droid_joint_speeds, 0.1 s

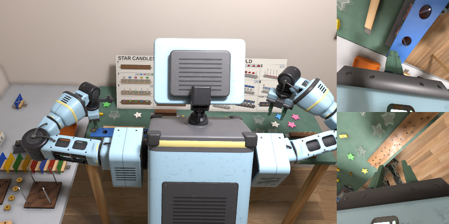R joints 134 80 -76 127 -70 112 -99, 351 -375 251, -1 0 -100, -51 -86 1, 44. L joints 113 89 -78 121 93 -96 -44, 381 447 136, 0 1 -100, -97 -24 0, 0. Torso joints 378. Base. Camera -614 109 1164, 73 0 -68, 1 -100 1

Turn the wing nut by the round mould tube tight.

[-0.01, -0.03, -0.01, -0.03, -0.02, -0.01, -0.01, 0.60, -0.08, 0.42, 0.03, 0.13, 0.04, 0.07, -0.28, 1.00, 0.000, 0.000, 0.000, 0.00]
